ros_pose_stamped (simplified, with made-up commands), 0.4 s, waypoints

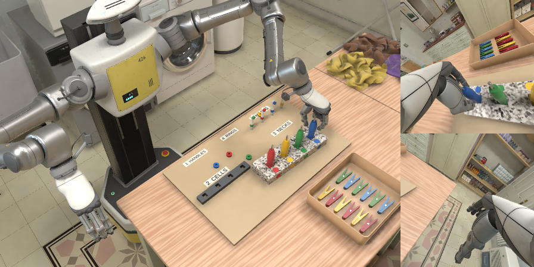R 553 -453 249, 0 0 -100, 98 -17 0, 104, tips 9 -10 133, 25 112 135, 7 113 135, -11 113 131. L 728 325 109, -1 -1 -100, -94 -35 1, 19, tips 15 -27 134, 17 -75 136, 7 -48 69, -11 -46 61. Base. Camera 1128 -572 1076, -51 45 -73, 70 71 -6
right_pose: {position: {x: 0.5532, y: -0.4532, z: 0.2494}, orientation: {x: -0.766, y: -0.643, z: 0.000, w: 0.002}}
right_gripper: {position: 0.1037}
right_thumb: {thumb_x: 0.0088, thumb_y: -0.0100, thumb_z: 0.1331}
right_index: {index_x: 0.0249, index_y: 0.1122, index_z: 0.1349}
right_middle: {middle_x: 0.0065, middle_y: 0.1127, middle_z: 0.1353}
right_ring: {ring_x: -0.0114, ring_y: 0.1131, ring_z: 0.1313}
left_pose: {position: {x: 0.7281, y: 0.3252, z: 0.1094}, orientation: {x: 0.823, y: -0.568, z: 0.001, w: 0.006}}
left_gripper: {position: 0.0188}
left_thumb: {thumb_x: 0.0146, thumb_y: -0.0266, thumb_z: 0.1339}
left_index: {index_x: 0.0167, index_y: -0.0748, index_z: 0.1356}
left_middle: {middle_x: 0.0074, middle_y: -0.0483, middle_z: 0.0688}
left_ring: {ring_x: -0.0108, ring_y: -0.0460, ring_z: 0.0614}
base: {forward: 0.0000, left: 0.0000, turn_left: 0.000}

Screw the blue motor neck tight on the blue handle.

right_pose: {position: {x: 0.5532, y: -0.4536, z: 0.2491}, orientation: {x: -0.766, y: -0.643, z: -0.001, w: 0.002}}
left_pose: {position: {x: 0.7279, y: 0.3256, z: 0.1094}, orientation: {x: 0.986, y: -0.166, z: -0.001, w: 0.002}}
left_gripper: {position: 0.0186}
left_thumb: {thumb_x: 0.0148, thumb_y: -0.0267, thumb_z: 0.1339}
left_index: {index_x: 0.0167, index_y: -0.0745, index_z: 0.1356}
left_middle: {middle_x: 0.0073, middle_y: -0.0475, middle_z: 0.0684}
left_ring: {ring_x: -0.0108, ring_y: -0.0456, ring_z: 0.0608}
base: {forward: -0.0001, left: 0.0000, turn_left: 0.000}
